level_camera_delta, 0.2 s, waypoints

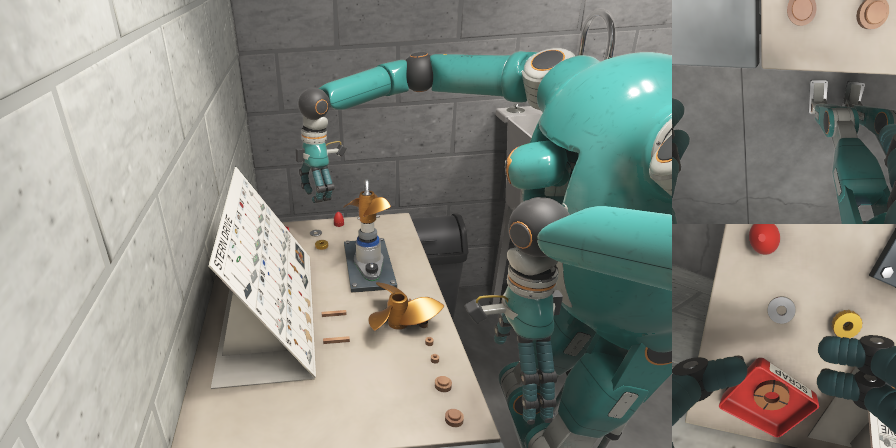R -84 551 1164, -7 100 -4, 46 -1 -89, 42, tips 0 -31 130, 12 28 130, -12 28 130. L 231 546 547, 0 100 0, -5 0 100, 126, tips 0 75 145, 12 -74 147, -12 -74 147. Base. Camera 1453, -3 47 88, 100 5 0

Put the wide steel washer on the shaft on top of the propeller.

R499533500501501500486t500510496i500491497m500492497 L500500500500500501500 B501499500
